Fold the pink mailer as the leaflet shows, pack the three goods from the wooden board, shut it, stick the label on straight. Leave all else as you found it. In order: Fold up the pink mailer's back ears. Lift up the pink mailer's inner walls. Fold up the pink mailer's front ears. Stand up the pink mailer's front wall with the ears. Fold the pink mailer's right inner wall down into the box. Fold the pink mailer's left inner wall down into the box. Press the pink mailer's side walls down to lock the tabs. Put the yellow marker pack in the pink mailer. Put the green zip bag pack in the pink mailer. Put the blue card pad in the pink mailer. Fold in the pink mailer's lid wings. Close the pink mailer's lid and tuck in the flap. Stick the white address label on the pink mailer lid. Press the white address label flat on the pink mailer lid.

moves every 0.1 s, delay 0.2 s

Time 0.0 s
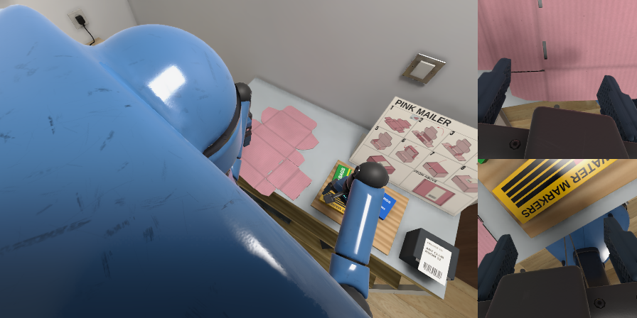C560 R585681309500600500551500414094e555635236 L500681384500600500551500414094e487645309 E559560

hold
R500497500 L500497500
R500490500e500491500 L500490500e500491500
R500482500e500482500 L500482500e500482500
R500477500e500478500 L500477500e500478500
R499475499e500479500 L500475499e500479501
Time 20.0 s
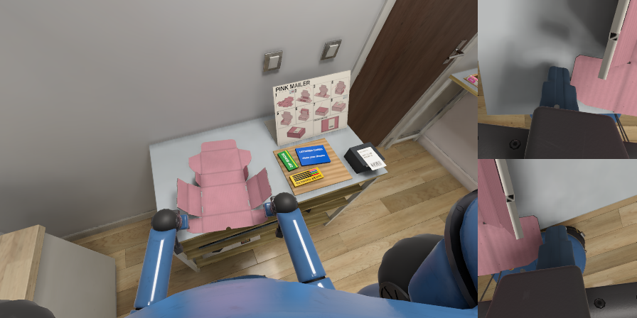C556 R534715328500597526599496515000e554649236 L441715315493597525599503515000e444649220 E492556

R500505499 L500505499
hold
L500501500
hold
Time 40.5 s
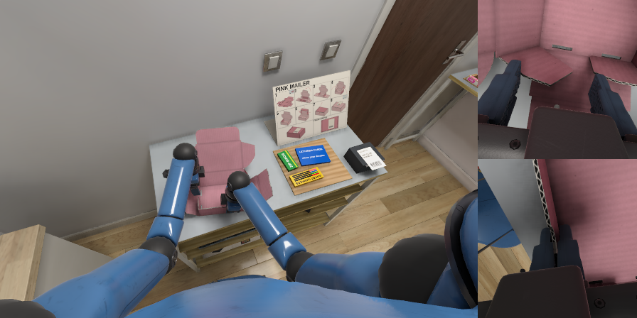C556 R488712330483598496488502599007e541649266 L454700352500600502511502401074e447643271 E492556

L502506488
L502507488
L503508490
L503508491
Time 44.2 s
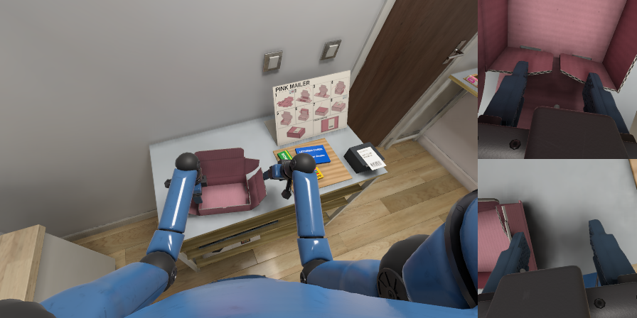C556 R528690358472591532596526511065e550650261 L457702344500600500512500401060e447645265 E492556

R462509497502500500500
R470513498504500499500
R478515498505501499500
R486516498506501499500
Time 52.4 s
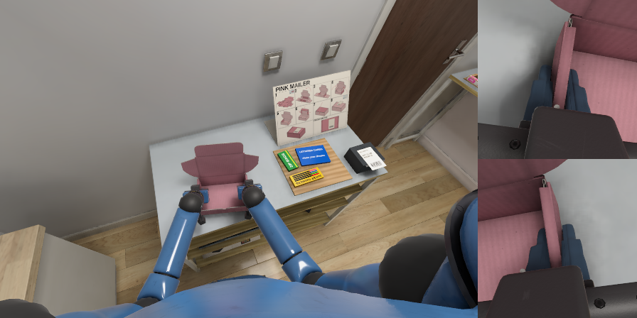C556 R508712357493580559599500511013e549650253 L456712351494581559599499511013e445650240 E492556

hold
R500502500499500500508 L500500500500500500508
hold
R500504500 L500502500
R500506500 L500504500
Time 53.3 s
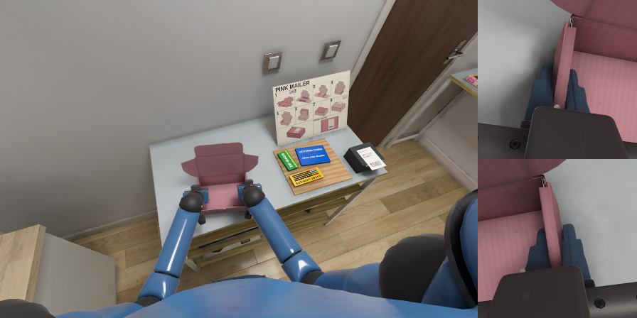C556 R508712358493580559599500511014e548650255 L455712352493580559599500511014e445650241 E492556

R500514501 L500515500
R500514501 L500515500
hold
hold
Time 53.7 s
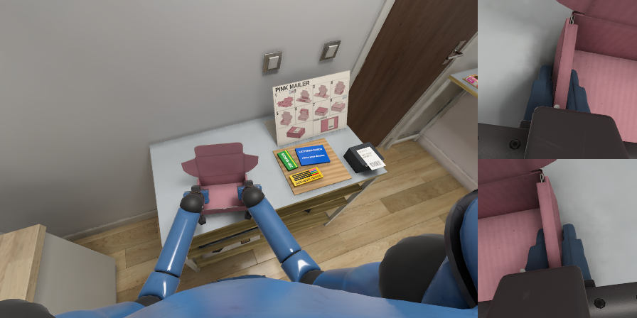C555 R508714359493581559599500511014e548650256 L455714353493580559599500511014e445650242 E492556

hold
L500513501
hold
hold
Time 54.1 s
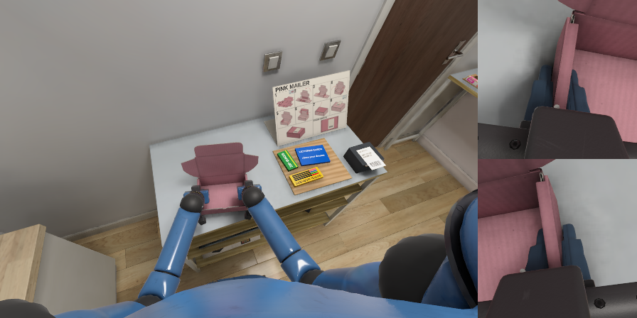C555 R508714358493581558599500511013e548650256 L456714353493581559599500511014e445650242 E492556

R500512502500500500521 L500513501500500500521
hold
hold
hold
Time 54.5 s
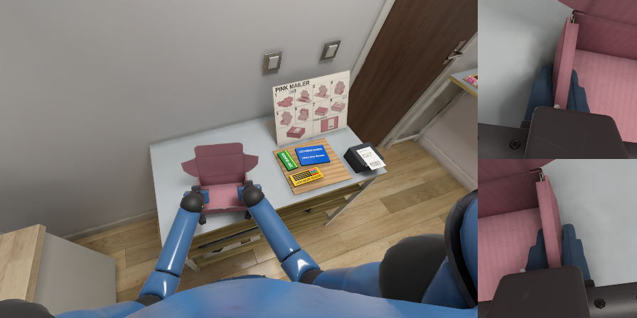C555 R508714358494581558599500511013e548650257 L456714353493581559599500511018e445650243 E492556

hold
hold
hold
hold
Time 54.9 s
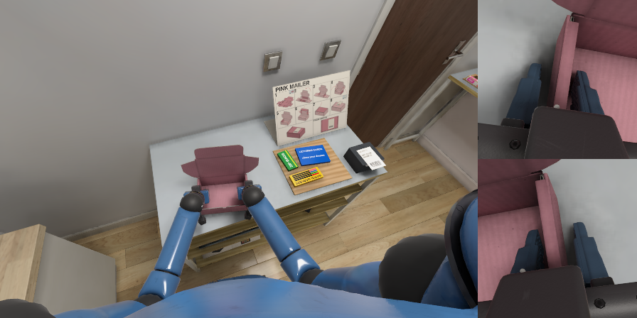C555 R507715358493582557599500511034e548650257 L456714352494582558599499511035e445650243 E492556

R501510503
R501510503503500499500
R502510503503500498500
R503511503503500497500 L498511501501499503500
R504511503503500496500 L497512501501499504500
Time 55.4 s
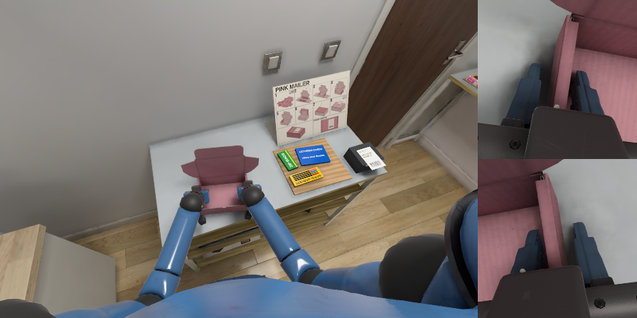C555 R508715358494582557599499511034e548650257 L456714352494582557599499511035e445650243 E492556

R504512503503500495500 L496512502501500505500
R504512503503500495500 L495512502502500506500
R503511503 L496512502502499505500
R502509503
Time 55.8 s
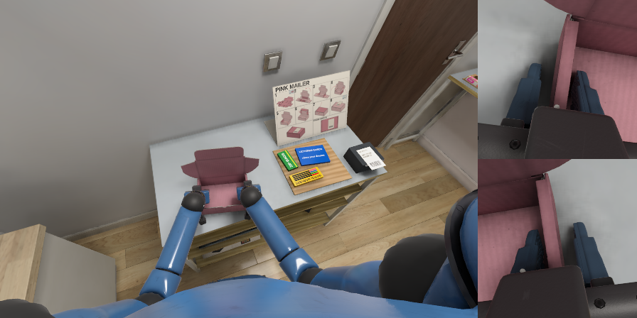C555 R508715358499582557599494512034e547650257 L455715352490582557599504511035e445650244 E492556

R502504502 L497511502502500502500
R501496499501500500500 L498507501
R500486493499500501500 L499501500502499501500
R500474488497500503500 L500493497501499499500
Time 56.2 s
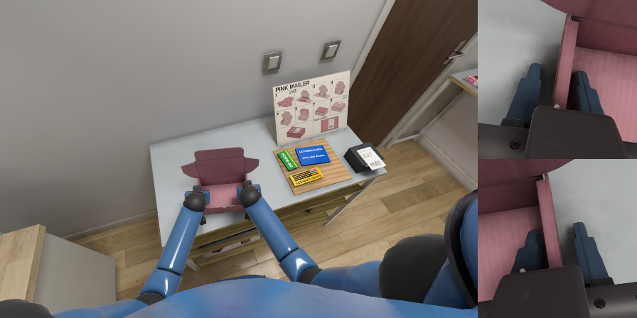C556 R509714357500582557599492511034e547650257 L455714352488582556599508510035e445650243 E492556

R501466481494500503500 L501482492499500498500
R504466478491497501500 L503473485496500497500
R510471482490491497500 L504469480494499496500
R518478490489483493500 L502470477493499496500
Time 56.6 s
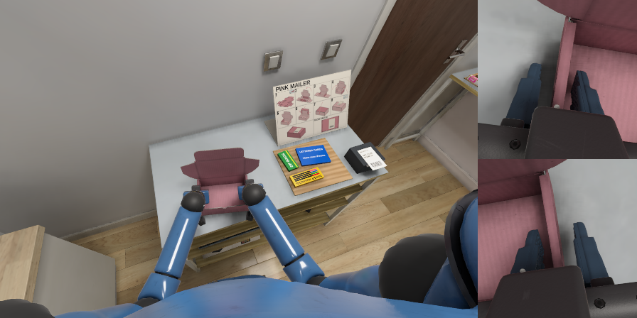C556 R510701348496587548599497514034e551650250 L456707347490584553599505511035e445650238 E492556

R526487500490475490500 L498474477492500497500
R532495509491469488500 L493480477492500497500
R535500513491465487500 L488485476492499497500
R537502514492463487500 L483489475492499498500
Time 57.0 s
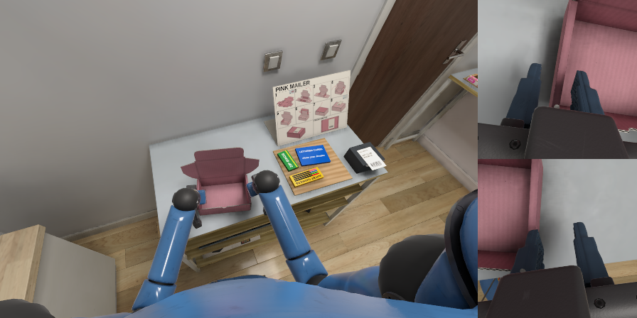C556 R521694347495594533587488548034e549650253 L455695337495590543599501511035e444650233 E492556

R538502514493462488500 L478493474493499499500
R538501514492461489500 L475495473494499499500
R538501515492459491500 L474496472493499500500
R539502516492458492500 L473497472493499500500
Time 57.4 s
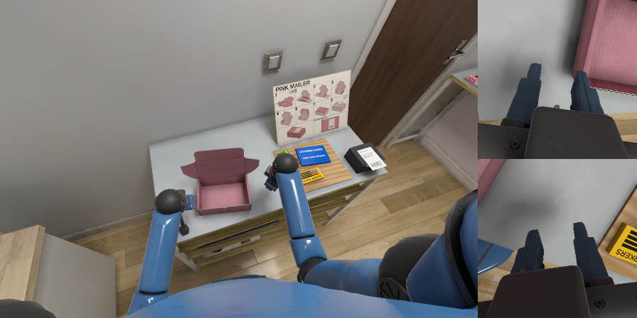C556 R537695354497598519543485589034e549649264 L445691325497594533599499513035e444650227 E492556

R540502516491459493500 L473497473493499499500
R537502514491461495500 L475498475493499499500
R528501511494470497500 L481498481495499500500
R518500507496481498500 L488499487497500500500
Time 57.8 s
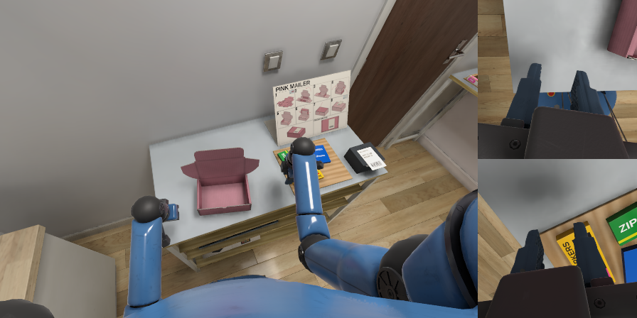C556 R554696360499600504481496598034e552645279 L434690313498597523599499514035e446649222 E492556

R508500502498491499500 L494499494
L498500498
hold
hold
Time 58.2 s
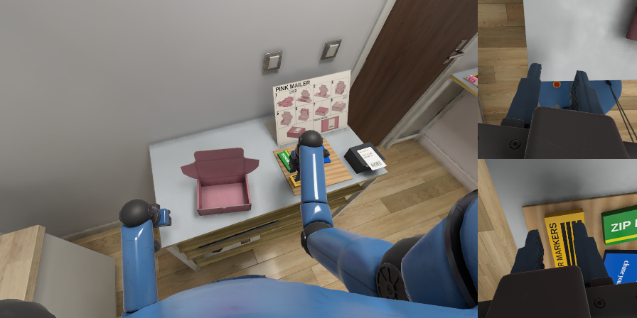C556 R559696362500600500464500593034e553644283 L431689310498598521599499514035e447649221 E492556

hold
hold
B503494499
B509482495
B516470492
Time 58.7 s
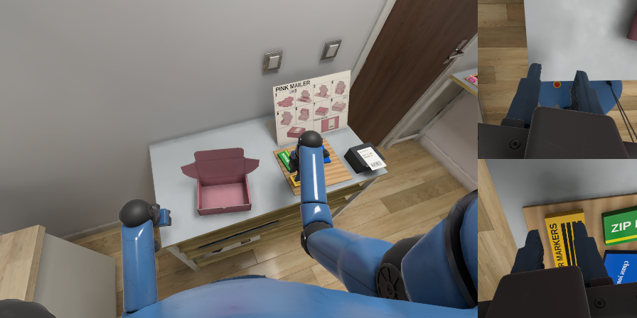C556 R559696362500600500464500593034e554644283 L431689310498598521599499514035e447649221 E492556

B519464490
R506504505 B517468491
B510480495
hold
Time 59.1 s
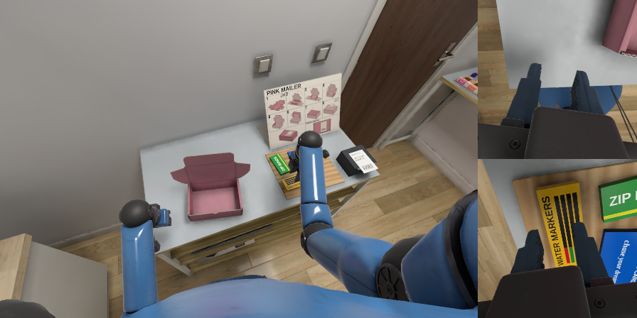C556 R559696362500600500464500593034e555644284 L431690310498598521599499514035e448649222 E492556

hold
L490500492501500499500
hold
hold
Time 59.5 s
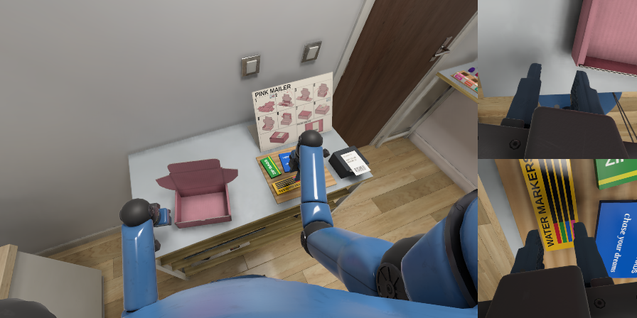C556 R558696362499600499465500593034e551644282 L430689309497598520599500514035e444649219 E492556

hold
hold
hold
hold
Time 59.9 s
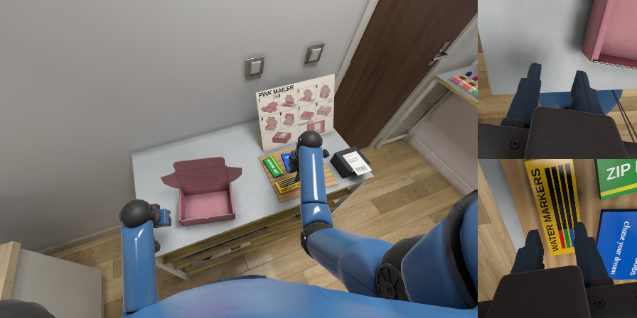C556 R559696362500600500464500593034e553644283 L431690310497598521599500514035e447649221 E492556

hold
R497508497500500500538 B500500500
R499519497
R500524498
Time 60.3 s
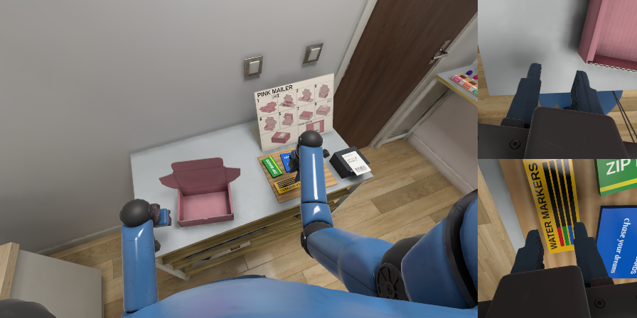C556 R559695363500600500464500593034e554644283 L431690310497598521599500514035e447649221 E492556

R501523499
R500513498
hold
R498499499
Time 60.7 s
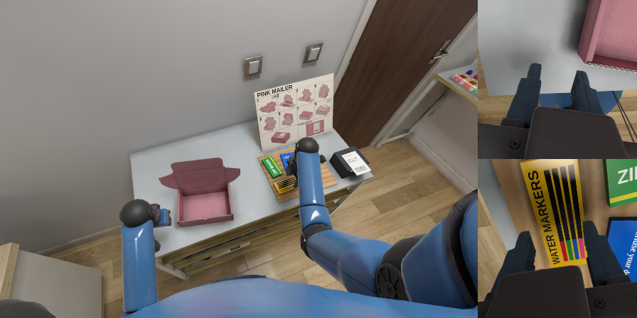C556 R558705361499600499464500593060e552644281 L430689309497598521599500514035e446649220 E492556

hold
hold
hold
hold
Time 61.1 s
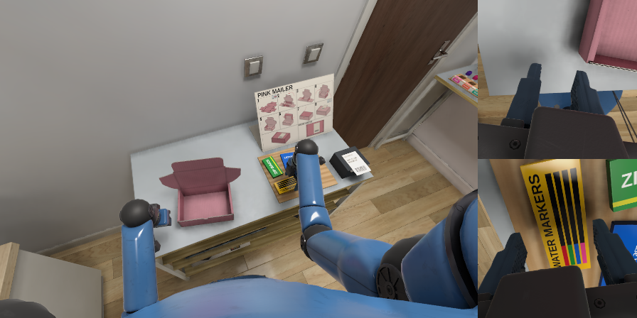C556 R558706361500600500464500593072e553645282 L431690310497598521599500514035e447649221 E492556

hold
R500502501
R501505502
R501510504
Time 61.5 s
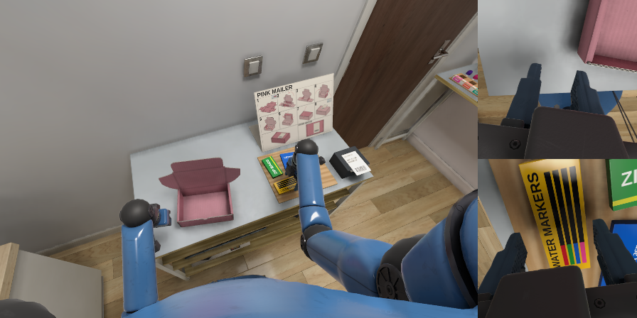C556 R558706361500600500464500593072e553645281 L430690309497598521599500514035e446649220 E492556

R501514505501499499500
R501515503
R501514501500500500500
R501510500
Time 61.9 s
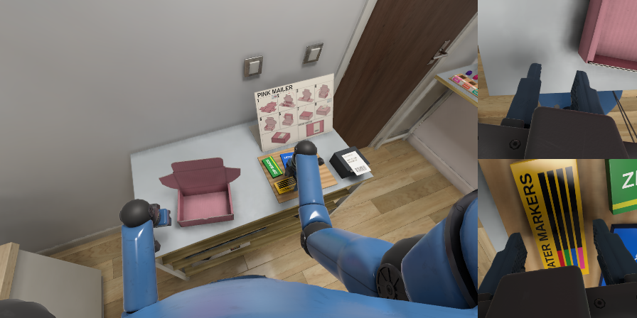C556 R559710362500600500464500593072e553644283 L431690310497598521599500514035e447649221 E492556

R500507499
hold
hold
R500500500
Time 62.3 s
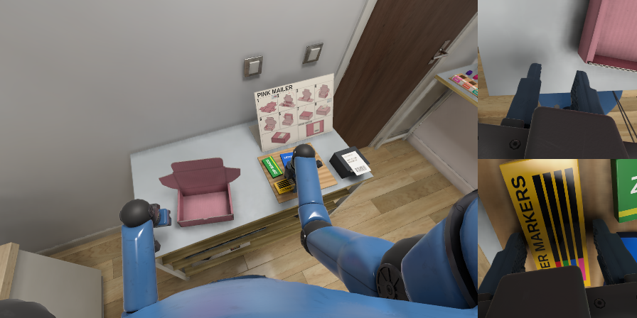C556 R559715363500600500464500593072e553644284 L430690310497598521599500514035e447649221 E492556

hold
R500500500500500500497
hold
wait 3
R500500500500500500497
